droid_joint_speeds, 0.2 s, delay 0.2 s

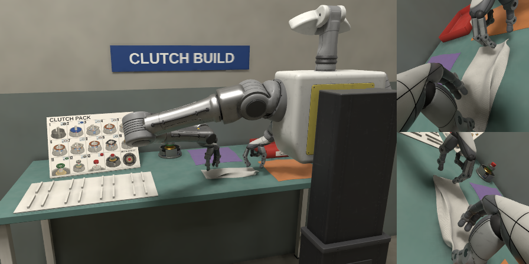R joints 76 34 -108 130 17 -63 92, 439 57 54, 0 -1 -100, 71 70 -1, 45, tips 14 20 134, 26 81 135, 7 82 135, -11 44 71. L joints 23 75 -53 135 42 -45 27, 476 256 53, 0 0 -100, -71 70 0, 46, tips 14 -20 134, 25 -82 135, 7 -82 135, -11 -43 72. Torso joints 811. Base. Camera -825 635 564, 94 -23 -25, -24 -97 0

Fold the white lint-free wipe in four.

[0.20, 0.10, -0.13, -0.09, 0.07, 0.64, -0.40, 0.56, 0.000, 0.000, 0.000, 0.000, 0.000, 0.000, 0.000, 0.000, 0.000, 0.000, 0.000, 0.000, 0.46, 0.06, -0.24, -0.20, 0.94, 0.16, -1.00, 0.56, 0.000, 0.000, 0.000, 0.000, 0.000, 0.000, 0.000, 0.000, 0.000, 0.000, 0.000, 0.000, -0.004, 0.000, 0.000, 0.00]
